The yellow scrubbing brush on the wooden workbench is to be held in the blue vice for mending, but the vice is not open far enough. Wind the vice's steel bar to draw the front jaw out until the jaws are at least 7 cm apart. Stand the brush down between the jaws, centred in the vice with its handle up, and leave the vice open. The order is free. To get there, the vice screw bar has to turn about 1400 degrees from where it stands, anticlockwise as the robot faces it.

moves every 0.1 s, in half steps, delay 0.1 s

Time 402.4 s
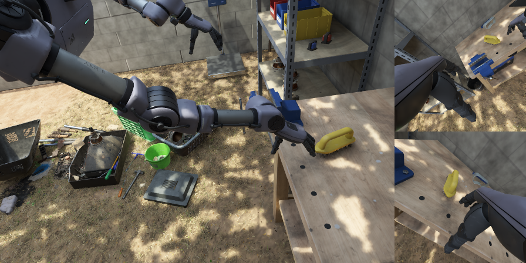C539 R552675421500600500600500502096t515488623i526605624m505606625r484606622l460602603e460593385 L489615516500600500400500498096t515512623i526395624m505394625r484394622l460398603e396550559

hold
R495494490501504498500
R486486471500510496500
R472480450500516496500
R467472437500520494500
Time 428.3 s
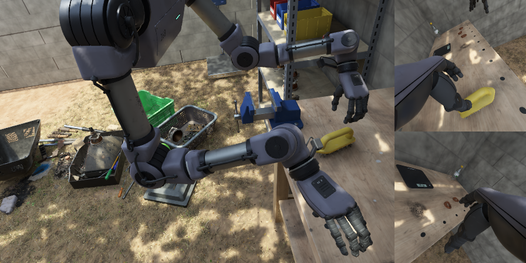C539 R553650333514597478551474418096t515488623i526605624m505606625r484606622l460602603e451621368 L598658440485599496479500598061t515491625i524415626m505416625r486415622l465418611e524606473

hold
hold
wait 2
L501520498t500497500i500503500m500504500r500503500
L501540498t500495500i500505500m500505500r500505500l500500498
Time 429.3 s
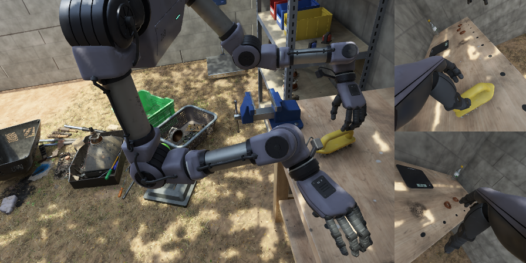C539 R553650333514597478551474418096t515488623i526605624m505606625r484606622l460602603e451621367 L598669440484599496479500598050t515486625i523421626m505421625r486421622l465422609e526605472

L500544500t500496500
L500536500t500488498i500506499m500504499
L500520500t499500500i500501500m500501500
L500506500t500502500i500499500
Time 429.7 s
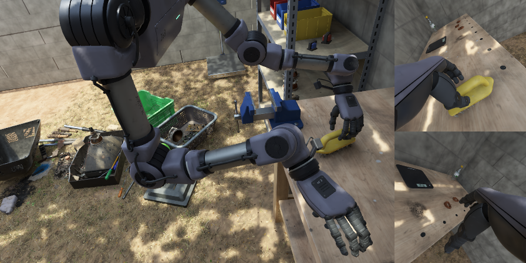C539 R553650333514597478551474418096t515488623i526605624m505606625r484606622l460602603e451621368 L598679440485599496478500598040t515480624i523426625m505425625r487424622l466423609e530601471

hold
Lt500502500m500499500
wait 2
Lt500497500i500503500m500504500r500503500l501504500
Lt500495500i500505500m500505500r500505500l501505500
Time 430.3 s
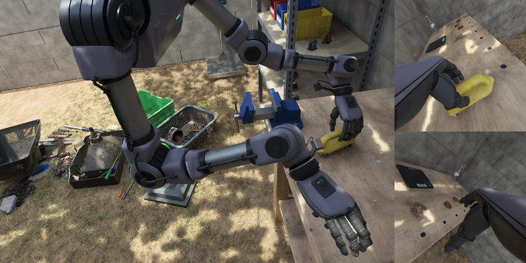C539 R553650333514597478551474418096t515488623i526605624m505606625r484606622l460602603e451621367 L599680440485599497478500598042t515482624i523425625m505425625r487424622l466423609e530601471

Lm500505500l501505500
Lt500496500i500505500m500505500r500505500l501505500
Lt500496500i500505500m500505500r500505500l501505500
Li500505500m500505500r500505500l501505500
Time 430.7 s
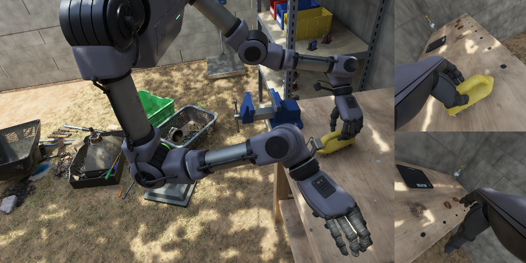C539 R553650333514597478551474418096t515488623i526605624m505606625r484606622l460602603e451621367 L598680440485599497478500598032t515477624i523430625m505430625r487430622l467429609e530601471

Lt500496500i500505500m500505500r500505500l501505500
Lt500496500i500505500m500505500r500505500l501505500
Lt500499500i500500499m500505500r500505500l501505500
Lt500495499i500503499m500501499r500505500l501504500
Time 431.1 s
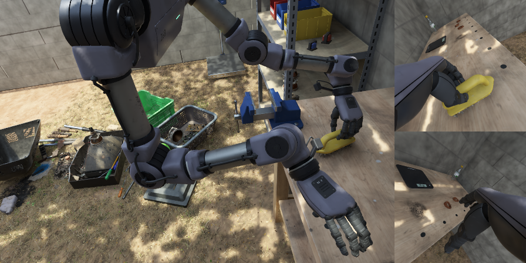C539 R553650333514597478551474418096t515488623i526605624m505606625r484606622l460602603e451621367 L599680440485599496478500598024t515474625i522435626m505437626r488437622l468436609e530601471

Lt501484495i499508497m500503498
Lt502473491i499513496m500505497r500503499
L500486500t503472490i499514496m500507497r500505498l500501500
L500462500i499515495
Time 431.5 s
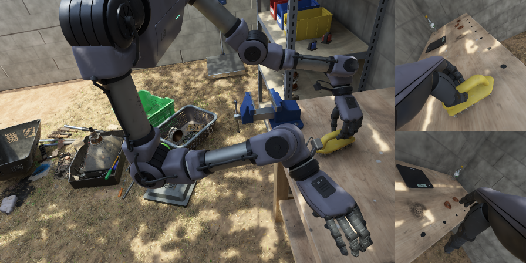C539 R553650333514597478551474418096t515488623i526605624m505606625r484606622l460602603e451621367 L598680440485599497479500598021t515472624i522436625m505437625r488439622l469440609e530601471

L493438508500494500500m500508497l500501500
L480418522500486500500
L463414539499478502500
L452414550499470502500
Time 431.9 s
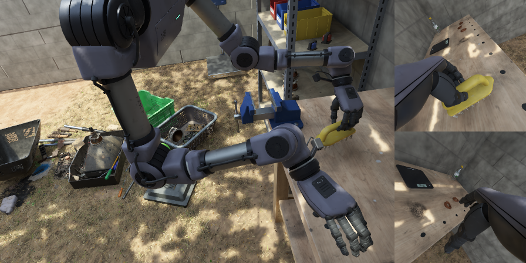C539 R553650332514597478551474418096t515488623i526605624m505606625r484606622l460602603e451621367 L597669442486599496474500597021t515472624i522436625m505437625r488439622l469441609e522608474

L446418554499466502500
L441416558499462502500
L437426561499462502500
L437440561499462502500
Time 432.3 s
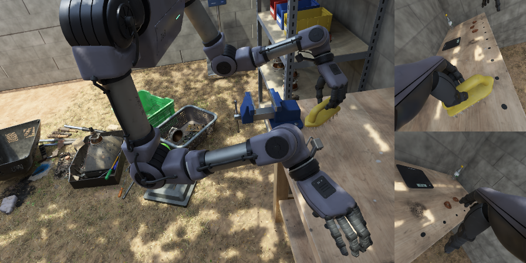C539 R553650332514597478551474418096t515488623i526605624m505606625r484606622l460602603e451621367 L586651452487599493452500588021t515472624i522436625m505437625r488439622l469441609e504616487

L436456563499460502500
L438474564499460502500
L436490563500460500500
L436500563500460500500
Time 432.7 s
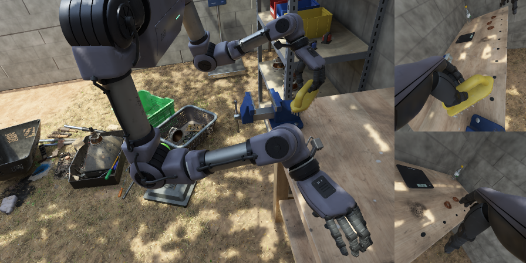C539 R553650333514597478551474418096t515488623i526605624m505606625r484606622l460602603e451621367 L573642465489599489430500571020t515472624i522436625m505437625r488439622l469441609e487617505

L436504563499460502500
L439506562499462502500
L436506563500462500500
L436508563500460500500
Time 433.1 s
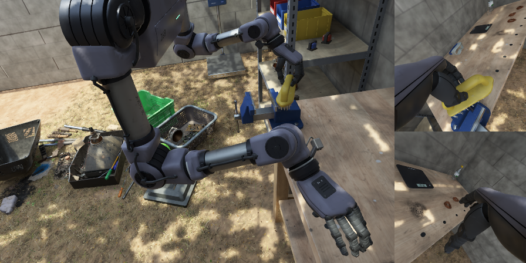C539 R553650333514597478551474418096t515488623i526605624m505606625r484606622l460602603e451621367 L560642478492599486413500548021t515472624i522436625m505437625r488439622l469441609e468609525

L437506561500460500500
L437506561500460500500
L448506550500468500500
L459504540500474500500
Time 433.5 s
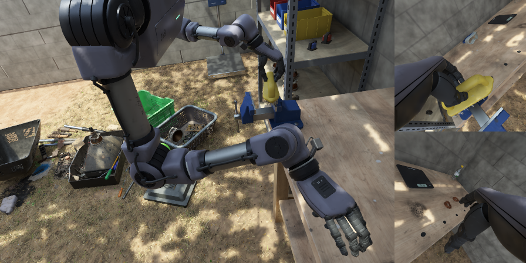C539 R553650333514597478551474418096t515488623i526605624m505606625r484606622l460602603e451621367 L548643490497599485403500522021t515472624i522436625m505437625r488439622l469441609e454590543

L476502523500484500500
L489502511
hold
L500500500
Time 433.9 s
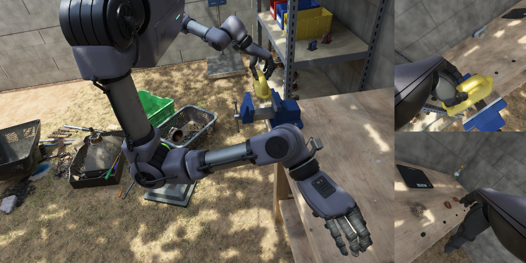C539 R553650333514597478551474418096t515488623i526605624m505606625r484606622l460602603e451621367 L542644496499599484400500510021t515472624i522436625m505437625r488439622l469441609e451579550

hold
hold
hold
L500522500
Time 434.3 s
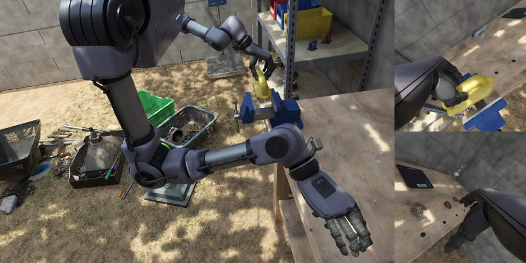C539 R553650333514597478551474418096t515488623i526605624m505606625r484606622l460602603e451621367 L541644496499599485401500510021t515472624i522436625m505437625r488439622l469441609e450580550

L500546500
L499566497497502501500
L501568498
L502562501
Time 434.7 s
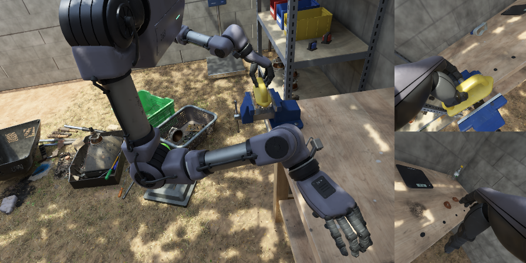C539 R553650333514597478551474418096t515488623i526605624m505606625r484606622l460602603e451621368 L542656496498599484401500511021t515472624i522436625m505437625r488439622l469441609e444592537

L499550497
L500538500
L500528500
L499516502
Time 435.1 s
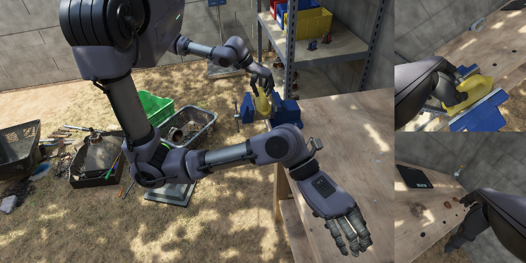C539 R553650333514597478551474418096t515488623i526605624m505606625r484606622l460602603e451621368 L541664496498599484401500511021t515472624i522436625m505437625r488439622l469441609e442597530

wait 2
Lt501480493i499511497m500505498r500503499
Lt500493498i500504499m500502499r500501500
Lt500501500i500499500m500499500r500499500
Ll500499500
Li500499500m500499500r500499500l500498500
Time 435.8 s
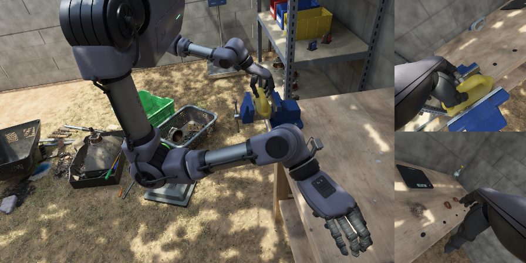C539 R553650333514597478551474418096t515488623i526605624m505606625r484606622l460602603e451621367 L542665496498599484401500511023t515473624i522435625m505437625r488439622l469441609e442598529

Lt500501500i500499500m500499500r500499500
L500502500t500502500i500497500m500497500r500497500l499496500
Lt500506500i501493500m500492500r499492500l498492500
Lt500507500i501492500m500491500r499489500l498488500
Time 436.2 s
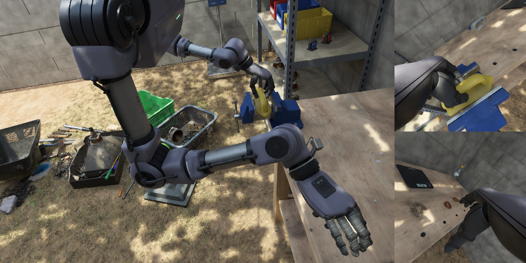C539 R553650333514597478551474418096t515488623i526605624m505606625r484606622l460602603e451621367 L541666496498599484401500511027t515475624i522432625m505434625r488436622l469437609e442598529

Lt500505500i500495500r499491500l498490500
Lt500502500
hold
L500496500l500499500
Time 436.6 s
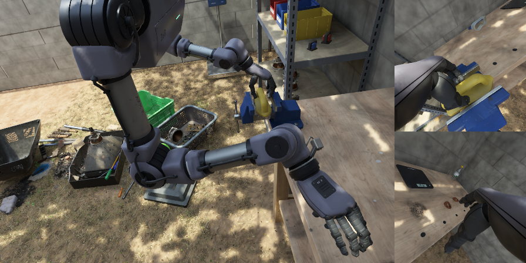C539 R553650333514597478551474418096t515488623i526605624m505606625r484606622l460602603e451621367 L541666496498599484401500511040t515481624i523426625m505426625r487426622l466426609e442598529

L500478500
L500456500
L504438495
L508426486
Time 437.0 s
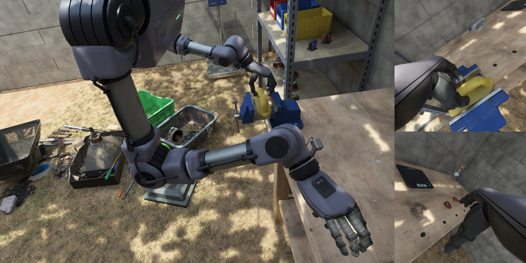C539 R553650332514597478551474418096t515488623i526605624m505606625r484606622l460602603e451621367 L541661496498599484401500511040t515481624i523426625m505426625r487426622l466426609e442596532

L520424465
L529428449
L536434437
L535442439500500500500
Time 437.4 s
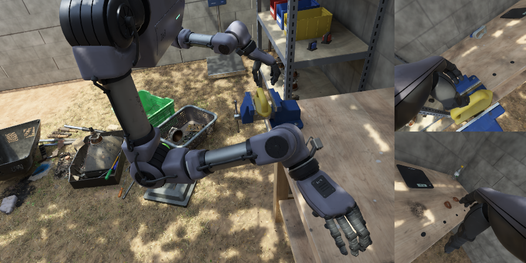C539 R553650333514597478551474418096t515488623i526605624m505606625r484606622l460602603e451621368 L546644488498599484401500511040t515481624i523426625m505426625r487426622l466426609e448602527

L531454450
L520468465
L511482483
hold
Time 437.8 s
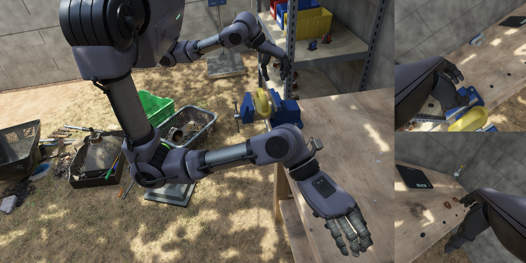C539 R553650332514597478551474418096t515488623i526605624m505606625r484606622l460602603e451621368 L551636479499599484401500511040t515481624i523426625m505426625r487426622l466426609e453613510

hold
hold
hold
hold
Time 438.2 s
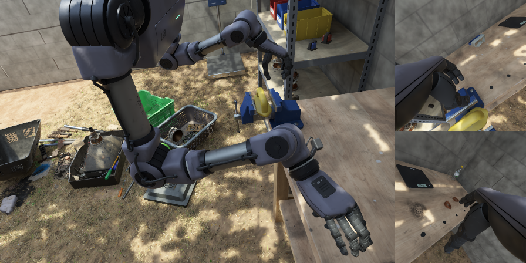C539 R553650333514597478551474418096t515488623i526605624m505606625r484606622l460602603e451621367 L552635479498599484401500511040t515481624i523426625m505426625r487426622l466426609e453613509

hold
hold
hold
hold
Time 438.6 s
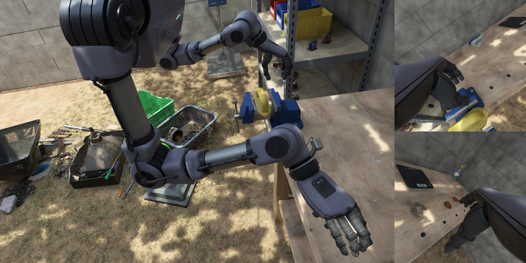C539 R553650333514597478551474418096t515488623i526605624m505606625r484606622l460602603e451621367 L552635479498599484401500511040t515481624i523426625m505426625r487426622l466426609e453613509

hold
hold
hold
hold
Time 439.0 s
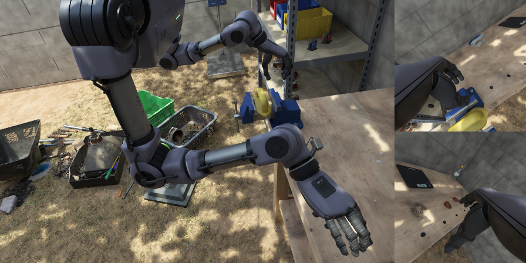C539 R553650333514597478551474418096t515488623i526605624m505606625r484606622l460602603e451621367 L552635479498599484401500511040t515481624i523426625m505426625r487426622l466426609e453613509

done
